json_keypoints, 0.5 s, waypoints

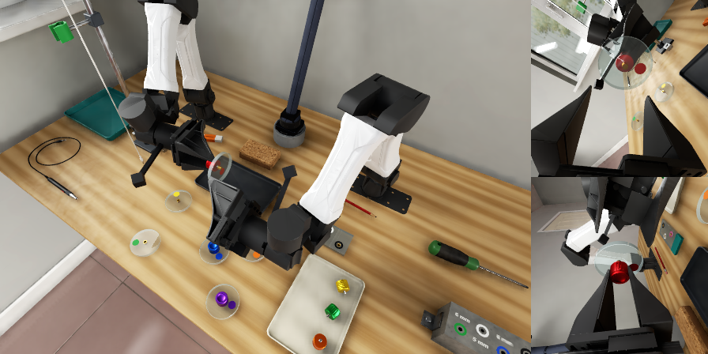R 344 -8 190, -23 97 -5, 15 -1 -99, 24. L 373 46 177, 0 -100 -1, -38 1 -93, 75. Camera 618 311 634, -53 -35 -77, -54 84 -1
{"right": {"points": [371.3, -124.3, 195.7, 340.6, -7.3, 211.6, 347.0, -7.9, 168.3]}, "left": {"points": [373.5, 166.0, 177.2, 355.4, 46.2, 132.8, 391.4, 45.7, 220.4]}}

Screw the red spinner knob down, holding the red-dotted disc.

{"right": {"points": [371.7, -124.3, 196.2, 341.7, -7.4, 207.5, 346.7, -7.8, 173.8]}, "left": {"points": [373.4, 157.9, 177.0, 355.3, 38.2, 132.6, 391.3, 37.7, 220.2]}}
